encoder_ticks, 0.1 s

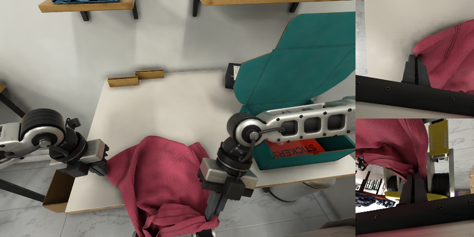R joints 69 53 -100 134 -79 65 80, 163 -97 842, -54 35 -77, -21 -94 -28, 3. L joints 46 59 -66 128 -112 84 65, 313 185 810, -3 -14 -99, 2 -99 14, 3. Torso joints 380. Base. Head -8 50. Camera 116 -11 1248, 64 -9 -77, -14 -99 0
2830,2652,913,3574,1144,2790,2955,3,2567,2715,1294,3504,778,3007,2787,3,380,0,0,2048,1957,2618

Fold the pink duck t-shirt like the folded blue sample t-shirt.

2820,2649,908,3563,1136,2785,2948,0,2569,2720,1304,3484,782,3000,2796,0,380,0,0,2048,1958,2618
